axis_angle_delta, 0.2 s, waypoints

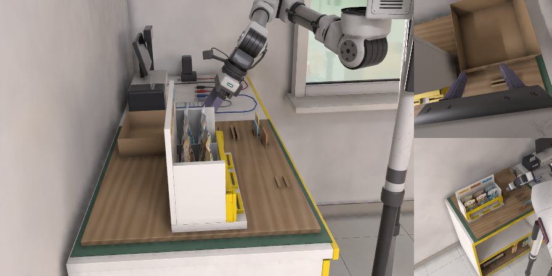R 634 205 116, 52 20 -83, 38 -93 1, 75. Base. Camera 231 1289 527, 32 -86 -40, -94 -34 -3

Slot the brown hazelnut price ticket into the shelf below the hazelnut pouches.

position: 0.0 0.0 0.0; rotation: -0.19 -0.30 0.93 0.1
base: -0.4 -0.1 0.0
